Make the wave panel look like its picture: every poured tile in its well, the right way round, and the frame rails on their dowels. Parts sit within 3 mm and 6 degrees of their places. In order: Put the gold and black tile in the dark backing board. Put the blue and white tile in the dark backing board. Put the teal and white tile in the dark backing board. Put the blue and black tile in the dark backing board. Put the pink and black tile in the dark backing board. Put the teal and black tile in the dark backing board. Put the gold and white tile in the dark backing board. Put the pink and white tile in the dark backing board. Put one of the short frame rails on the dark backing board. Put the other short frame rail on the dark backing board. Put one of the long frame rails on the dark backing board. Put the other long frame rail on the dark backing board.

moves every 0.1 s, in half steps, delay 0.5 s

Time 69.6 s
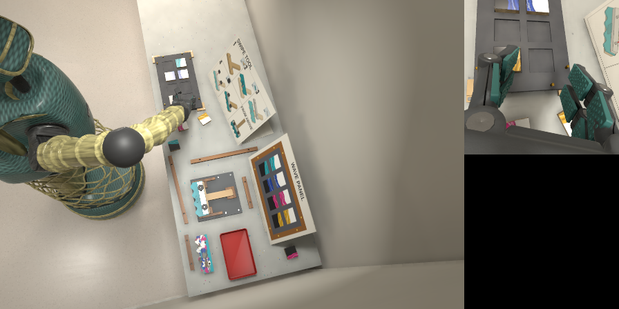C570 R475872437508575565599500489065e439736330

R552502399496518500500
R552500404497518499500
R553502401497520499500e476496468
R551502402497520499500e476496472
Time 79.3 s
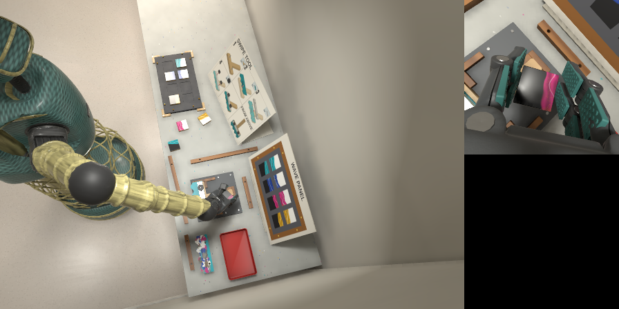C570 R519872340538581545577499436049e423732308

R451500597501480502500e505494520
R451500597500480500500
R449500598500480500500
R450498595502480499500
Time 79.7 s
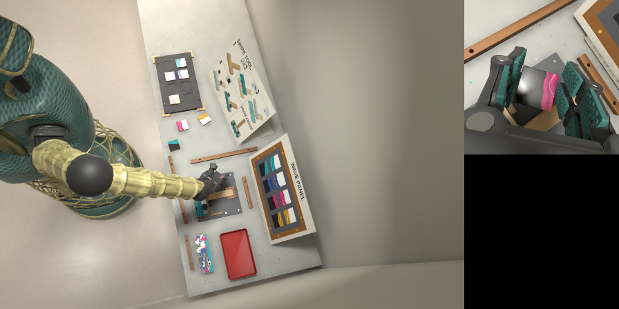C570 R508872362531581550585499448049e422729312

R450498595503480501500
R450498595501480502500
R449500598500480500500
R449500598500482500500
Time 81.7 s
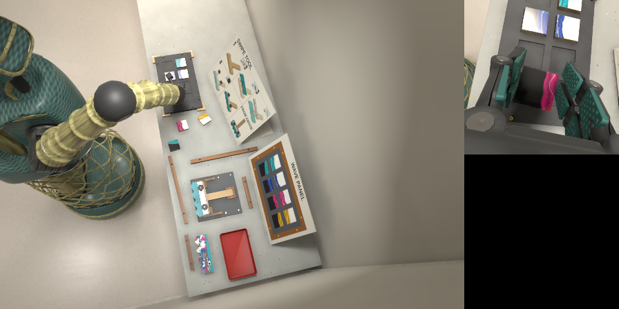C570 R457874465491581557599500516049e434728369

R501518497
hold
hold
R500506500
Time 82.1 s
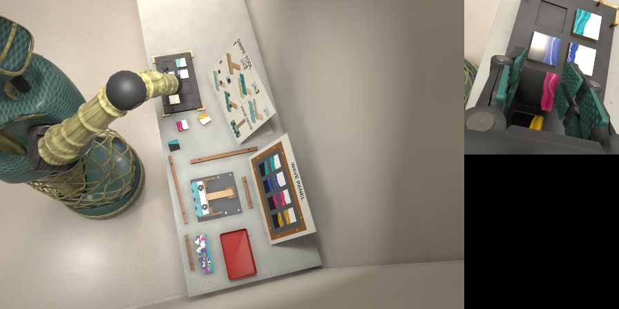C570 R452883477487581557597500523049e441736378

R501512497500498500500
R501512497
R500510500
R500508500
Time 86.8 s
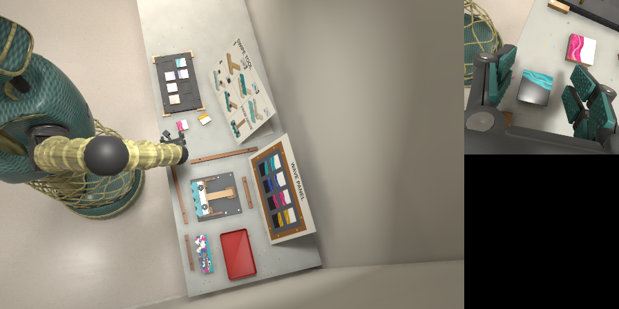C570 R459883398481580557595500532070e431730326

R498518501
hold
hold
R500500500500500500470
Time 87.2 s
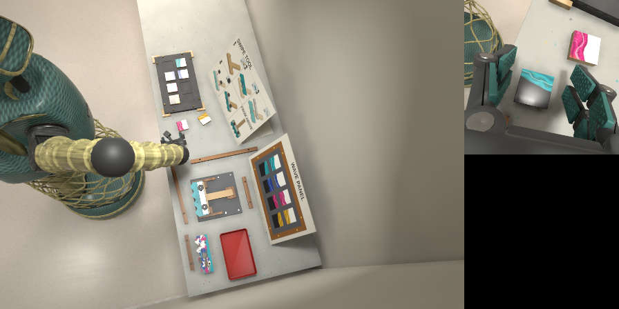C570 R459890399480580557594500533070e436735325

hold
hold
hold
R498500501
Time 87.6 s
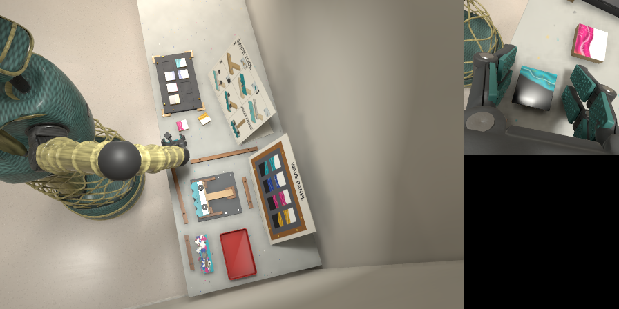C570 R459892399480580557594500533070e438737325

hold
hold
R499480503
R499458505500502500500
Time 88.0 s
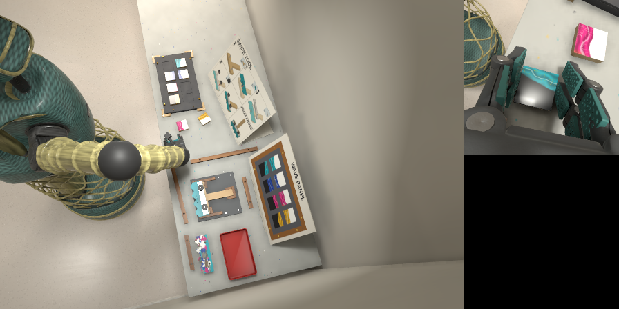C570 R459892399480580557594500533049e438737325

R495440524500510500500
R493434544500518500500
R492448561498526501500
R490468573500532500500
R492486580500534500500
R492494580502536499500
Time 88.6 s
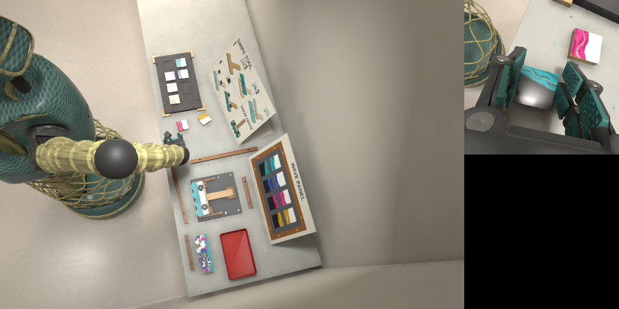C570 R459884401482579558595500530049e432731326

R488500582502536499500
R488500582502538499500
R489500579500538500500e585622424
R492498577502536499500e584620457
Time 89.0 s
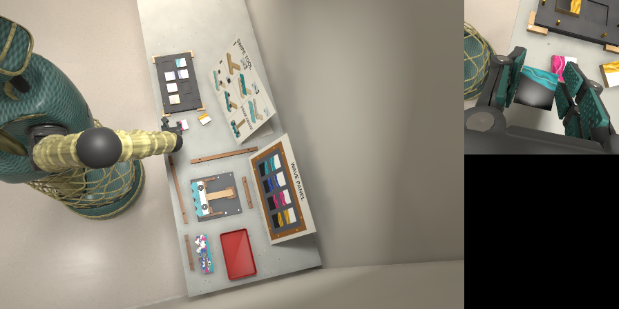C570 R457876414493580560599500511049e428727329

R493498581502536499500e582606497
R494498583502536499500
R492498584502538499500
R491500582503538498500
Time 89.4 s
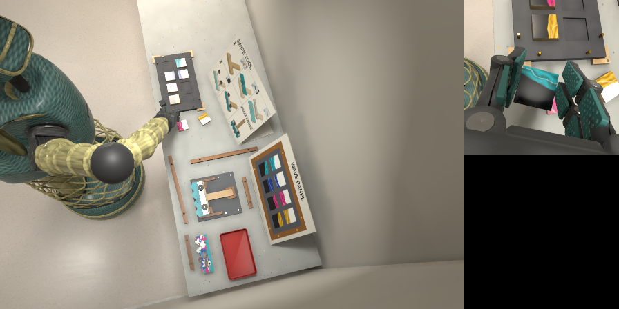C570 R455876432510580559599500484049e441744316

R489500583503538498500e541528608
R489500583502536499500e529518618
R490500585500536500500e518508627
R489500583500536500500e507504629
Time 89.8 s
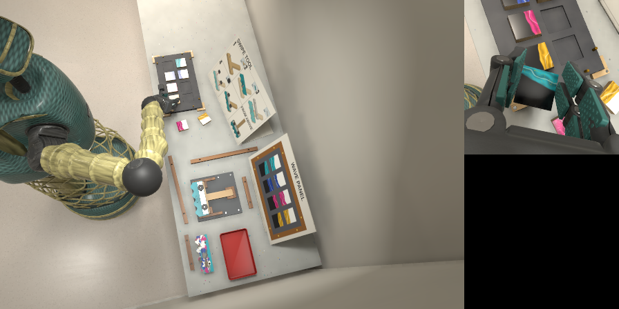C570 R453876452527580553589500454049e456759325

R488500582499536498500e498502629
R490500581501536497500e490502627
R490500581501536497500e485504623
R487500580500536500500e480508619
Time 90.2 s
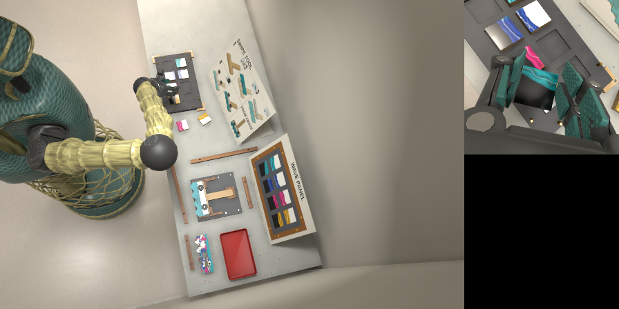C570 R451876468539580545575500434049e462763351

R490506576500534500500e478512611
R489510572502532499500e476518605
R491524563501528497500e480528596
R492536553500522500500e483532580
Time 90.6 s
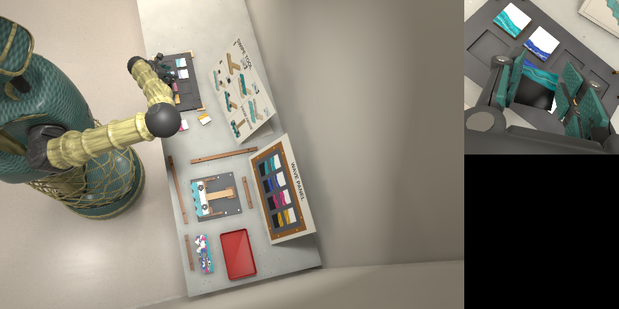C570 R449876488552580531551500414049e461764378

R495538531500514500500e491530552
R498528508e500522523
R499516498
hold
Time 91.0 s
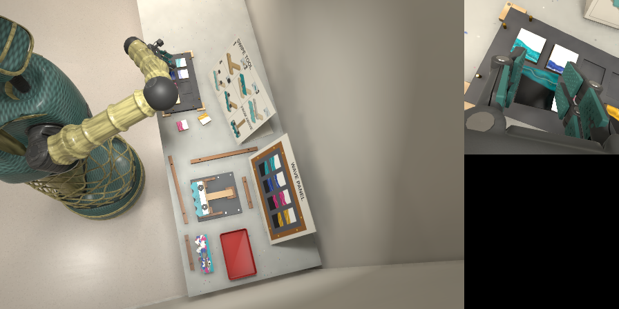C570 R447879504558579517529500404049e457768401

hold
hold
hold
hold
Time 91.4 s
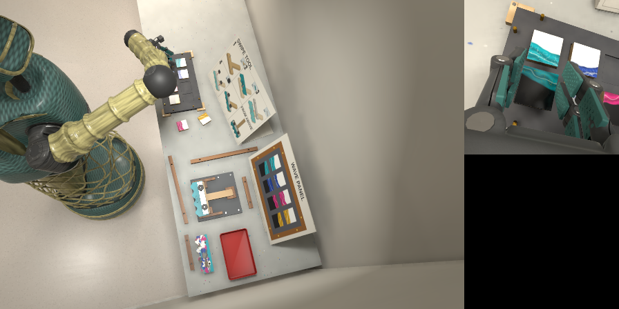C570 R446885508559579514523500403049e456773409

R501500497
hold
hold
hold
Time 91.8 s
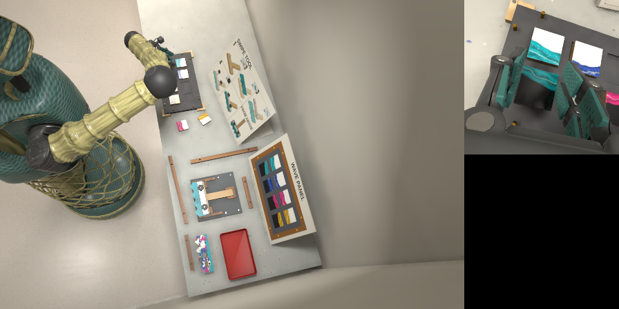C570 R446885508559579514523500403049e456773409

hold
R498504501
R497510502
R497512502
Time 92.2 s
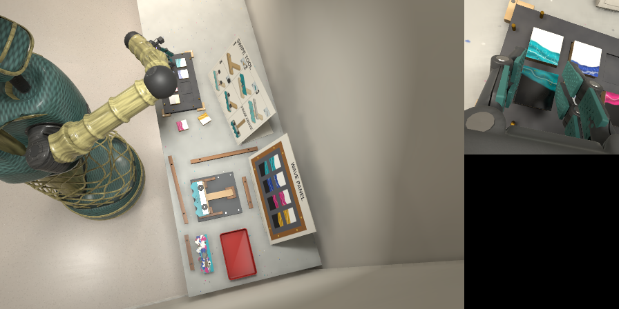C570 R446885508559579514523500403049e456773409

R498510501
R500508500
R500506500
R500506500
R499506498
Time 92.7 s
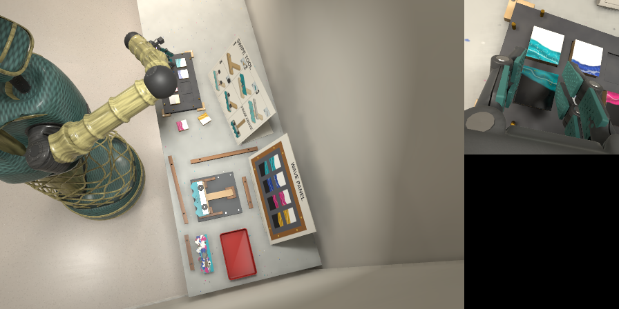C570 R446887508559579514523500403049e456774410

hold
hold
R500502500
hold
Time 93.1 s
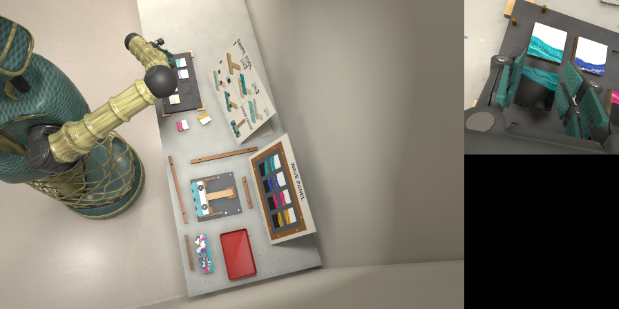C570 R446888508559580514523500403049e456774410

R500502500498498501510
R500502500500498500506
R500502500500500500500
hold
R500496500
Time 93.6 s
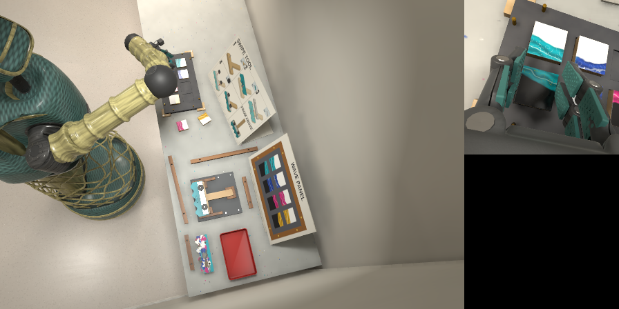C570 R446889508559579514523500403049e456774410

R500478500e501492490
R502458496500502500515e499480482
R514444477500510500500e499468468
R528442458500520500500e501462455
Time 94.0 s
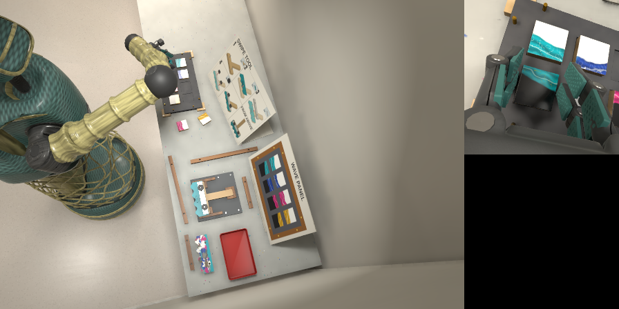C570 R446889508559579514524500403055e456774410

R542456438500528500500e505470450
R550474428500532500500e510480450
R553490422499536498500e512488453
R553496422499538498500e511494456
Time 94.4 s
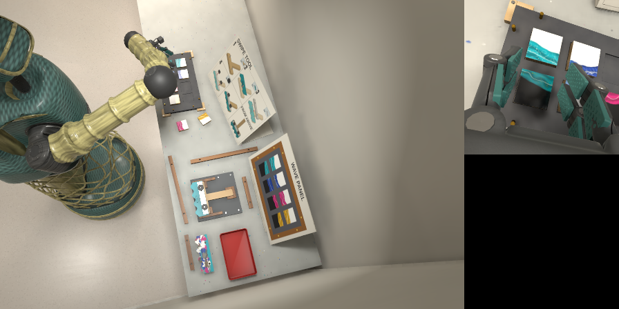C570 R448880504560579511518500402070e456770406

R554500419499538498500e513496455
R556500418499538498500e513498452
R556500418499538498500e513500452
R552500420499538498500e512500453
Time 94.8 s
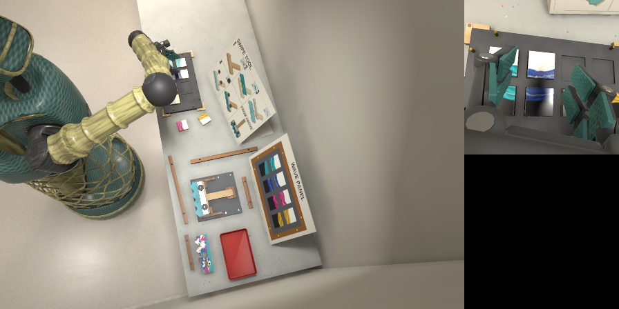C570 R457875491561579499498500400070e458765395

R552500420497538499500e512500453
R552500420497538499500e511502452
R554500419499538498500e510504450
R553502422499538498500e511506449
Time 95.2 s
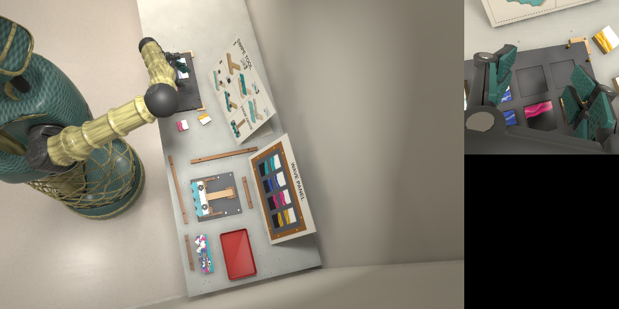C570 R469875473559579482470501405070e461765384

R551504425497536499500e510508454
R549510426497534499500e511512456
R543522435499530498500e512518465
R537534445500526500500e513522476
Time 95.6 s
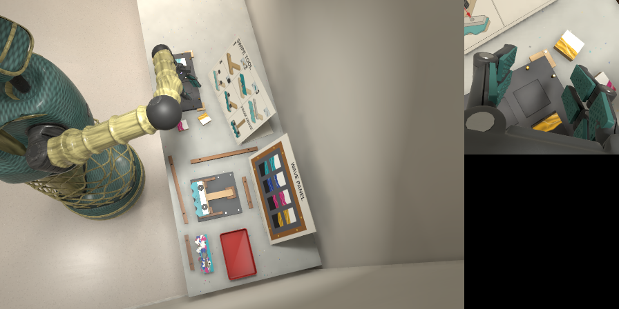C570 R480875455552578466444501417070e463765373

R522536466498516501500e513522490
R510530485e509518499
R501516497499502498500e505510504
R498504501
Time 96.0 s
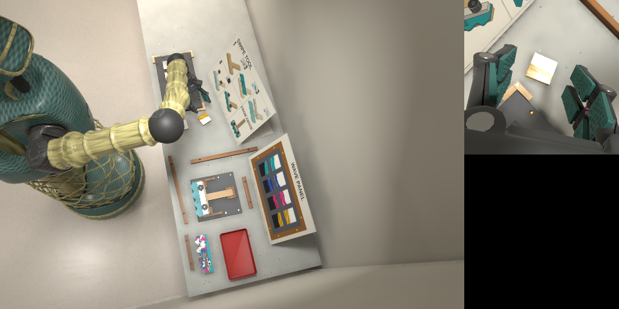C570 R491877439542578453425501434070e465768363

hold
hold
hold
R504516495
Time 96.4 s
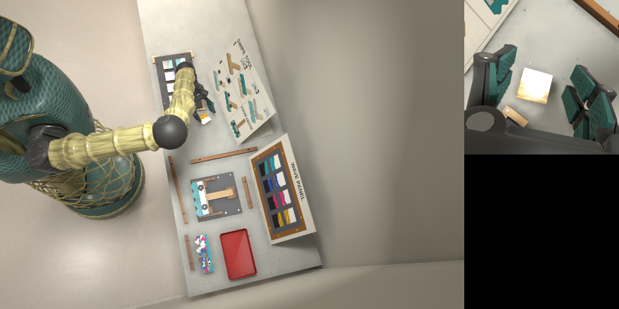C570 R494883434538578450420500440070e467772362

R507532491
R505536492
R502530496e509522499
R500518500
R500508500
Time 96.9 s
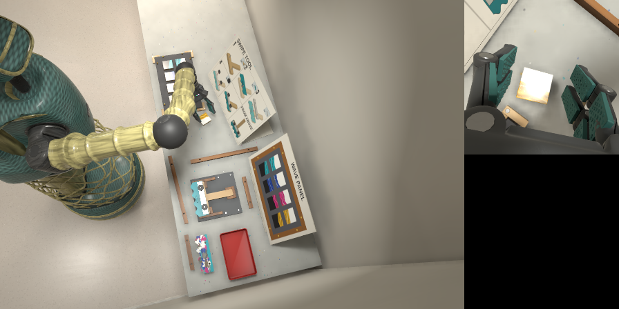C570 R494885433538578450420500440070e468773362

hold
hold
R500500500500500500470
hold
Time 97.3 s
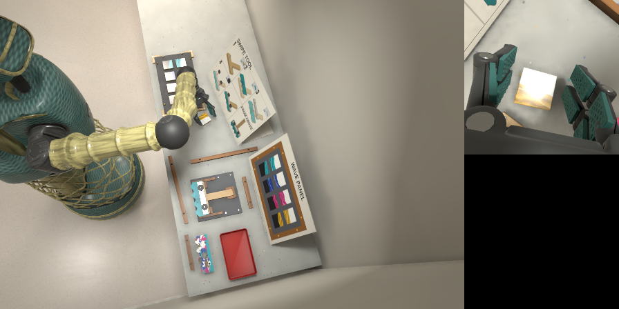C570 R495891432538578450420500440070e469777363

hold
hold
hold
hold
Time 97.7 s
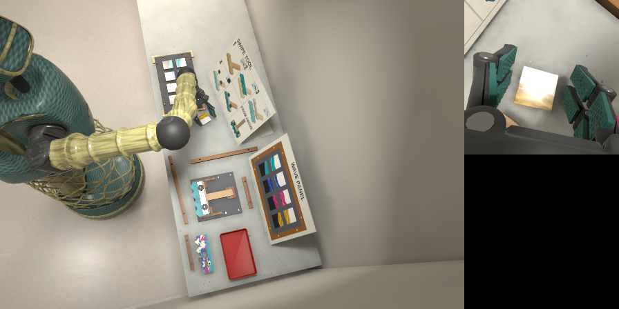C570 R495892432538578450420500440067e469777363

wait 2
R498480501500498500500
R498458504500496500500
R490444511500488500500e485464486
R485444521500478500500e485464486
R481458527500470500500e486470492
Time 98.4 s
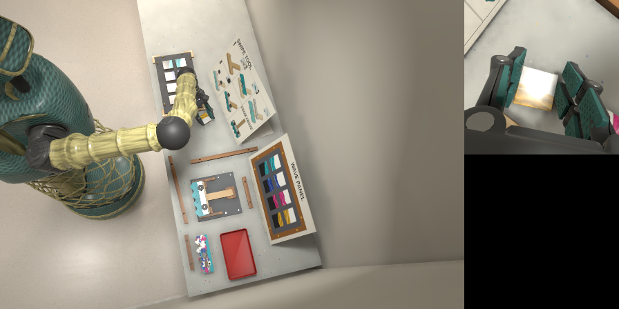C570 R495891432538578450420500440049e469777363

R478478529500466500500e489478497
R479492531500464500500e491484501
R479496531500464500500e494488501
R476500530500464500500e496492500
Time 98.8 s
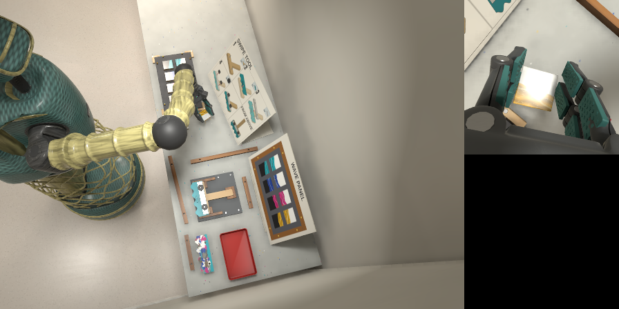C570 R493881435543578454426500432049e466770360

R477500532500464500500e497494499
R479500531501466502500
R477500532501464502500
R476500530500464500500e497494495
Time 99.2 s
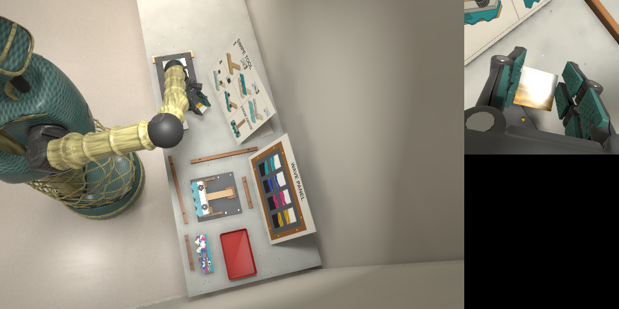C570 R489878441553578466447500415049e464766361

R476498530500464500500e499498494
R477498532502464499500e499498491
R477500532503464501500e499498491
R476502530501466502500e501500490
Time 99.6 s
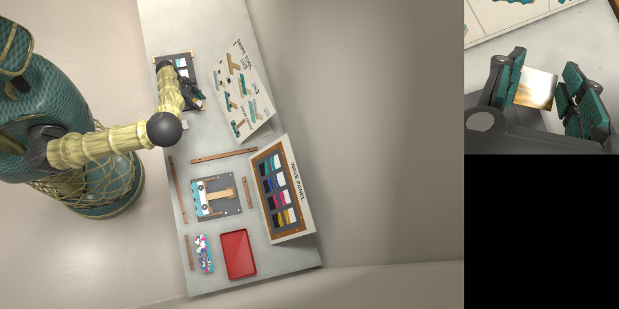C570 R484878449561578484475499403049e463764361

R478506529500468500500e503504493
R480516526500470500500
R483524522500472500500
R489528513501482502500
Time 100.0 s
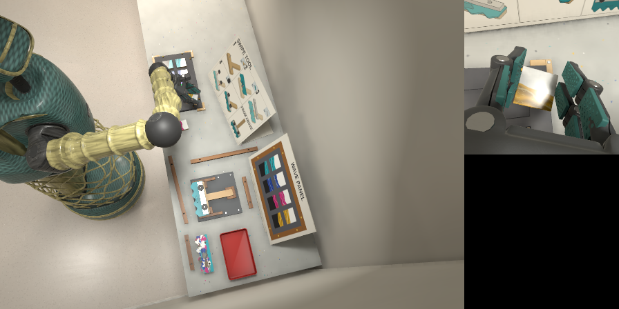C570 R479878456563578501501500400049e463764360

R496526505
R500516500
R500506500
hold
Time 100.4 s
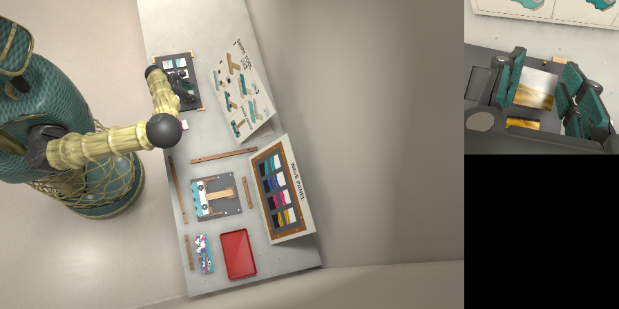C570 R475882462561578514522499403049e464765360

hold
R500504500e504508500
R500510500e505512501
R500512500e504510502
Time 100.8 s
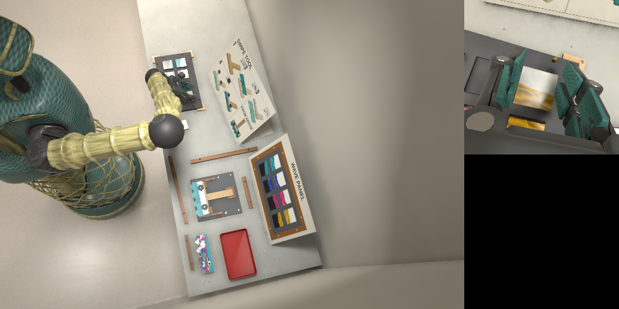C570 R475885462561578515523500403049e465767360

R500510500e504508502
R500508500
R500508500
R498506501
R498504501
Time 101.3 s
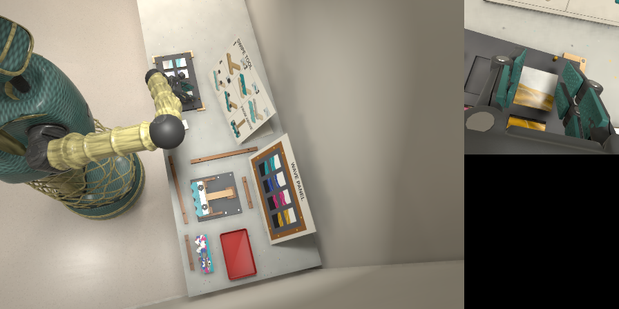C570 R475887462561578514523500403049e466769361

hold
hold
R500502500500500500510
R500502500500500500506
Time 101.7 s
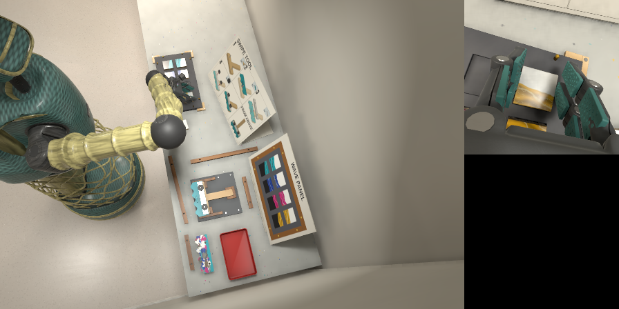C570 R475888462561578514523500403049e466770361

hold
R500500500
R500490500
R499474498
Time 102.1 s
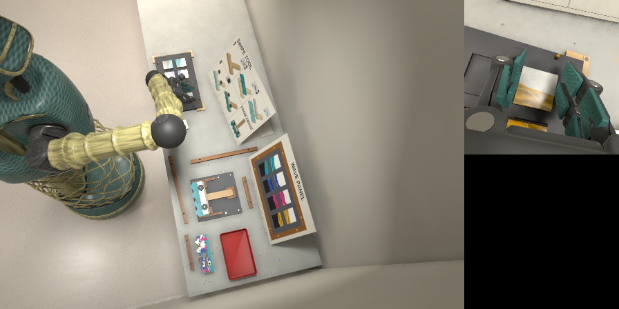C570 R475889462561578514523500403049e466770362

R494462482500498500500e489476467
R491462454500496500500e487474435
R489470427501494502515e483476417
R485484416501492502500e486484406
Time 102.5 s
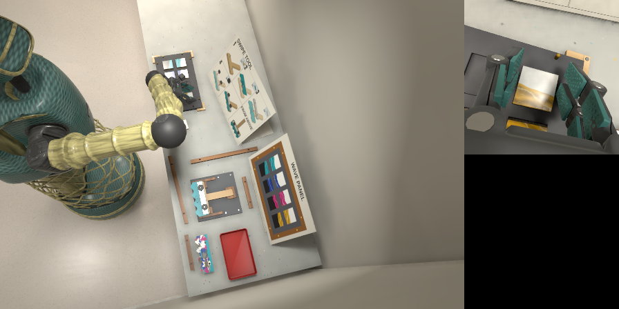C570 R475889462561578514523500403055e466770361

R483494412498492501500e485492402
R483500410498494501500e483498401
R484504414499494503500e482502404
R485508420499494503500e483508412
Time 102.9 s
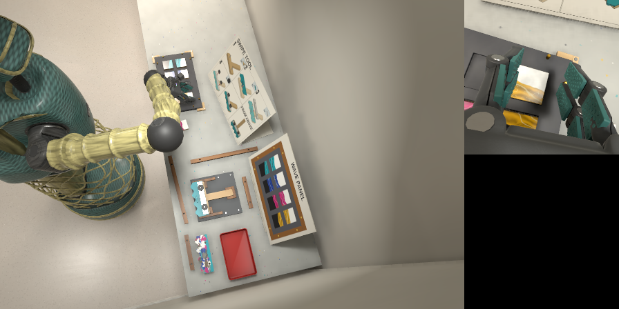C570 R473881455561578516525500403055e463764349

R490514441e489512434
R494516466500498500500
R497514483
hold
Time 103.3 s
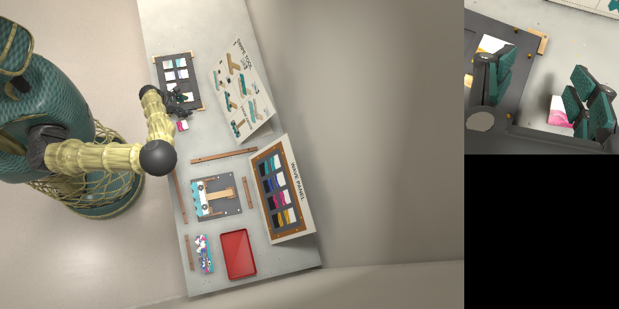C570 R470880436559578519531500405070e459764328

hold
hold
hold
hold
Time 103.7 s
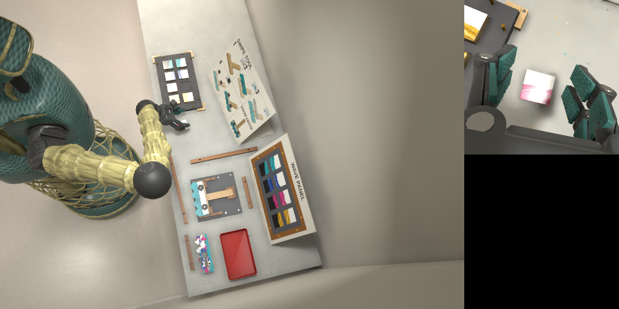C570 R468883424558579521534501406070e458766317

R499500503
hold
R500500504
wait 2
R506516499
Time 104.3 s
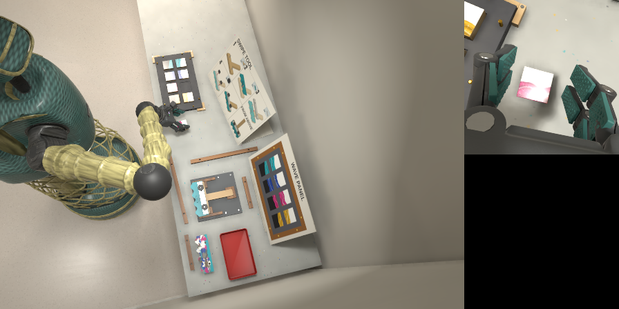C570 R468883424558579521533500406070e458766318

R512530497
R511536498
R504532500
R501518502e510518506
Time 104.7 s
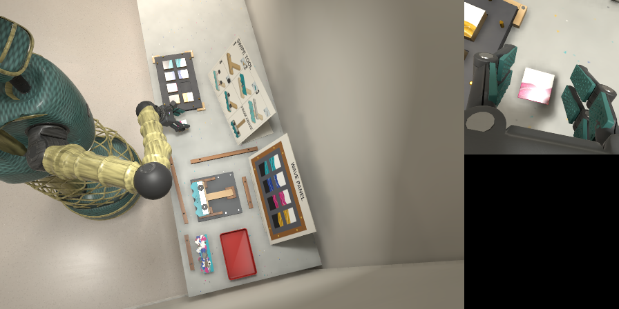C570 R468884424558579521533500406070e458766318

R498508501e504510500
Re502504499
hold
hold
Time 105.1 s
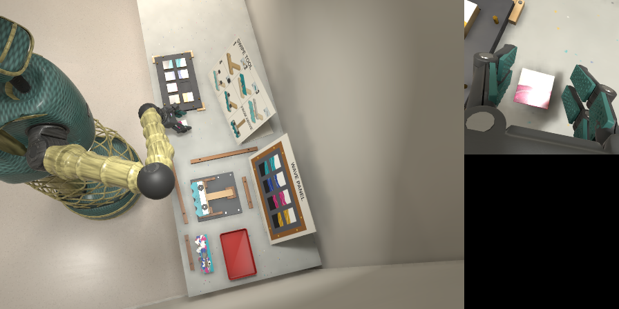C570 R470890424558579521533500406070e461771320

R500500500500500500470
hold
hold
hold
